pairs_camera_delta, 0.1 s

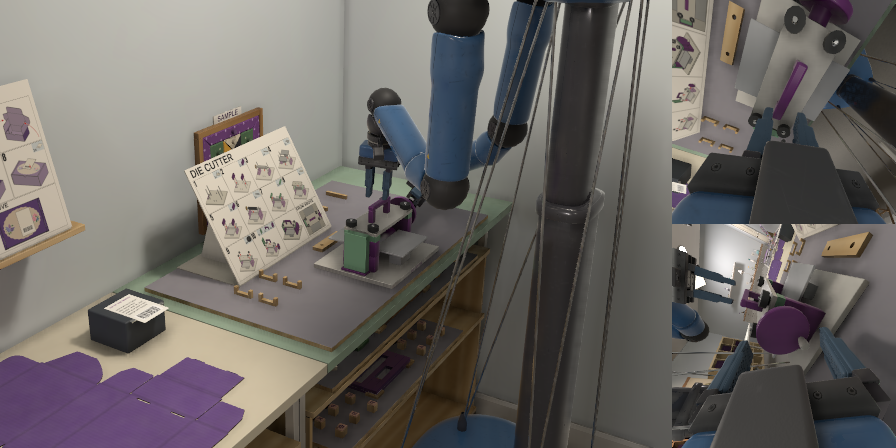R 190 -50 2395, -51 51 -70, -38 59 71, 94. L 101 -77 2204, -5 91 42, 95 17 -25, 31. Base. Camera 1001, 1 -92 -39

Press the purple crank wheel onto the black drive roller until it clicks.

R: position x=+1 y=-14 z=-3 rotation rx=+9.3 ry=+2.5 rz=-2.9 | L: position x=-7 y=+13 z=-26 rotation rx=+0.0 ry=-6.7 rz=-3.1 grip=+40 | base forward=+0 left=+0 turn_left=+0.0
